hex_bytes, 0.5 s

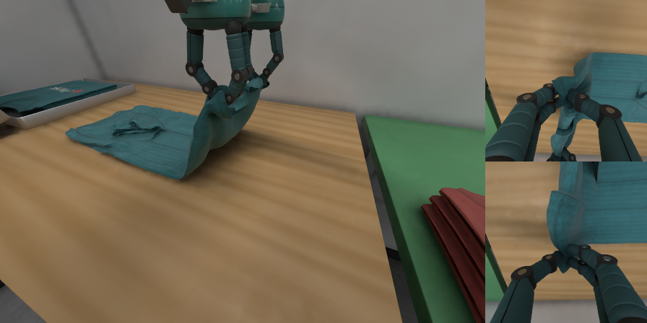R 36 89 434, 2 100 0, -92 1 39, 2, tips 0 -12 146, 12 8 147, -12 7 147. L -33 87 279, 2 100 5, -92 0 39, 0, tips 0 9 144, 12 -5 146, -12 -5 147. Base. Head -22 38. Camera 258, 0 61 79, 100 0 0

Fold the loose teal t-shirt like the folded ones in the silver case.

800800800800800800FFF800800800800800800800800800800800800800800800FFF800800800800800800800800800ABEAA8800800800
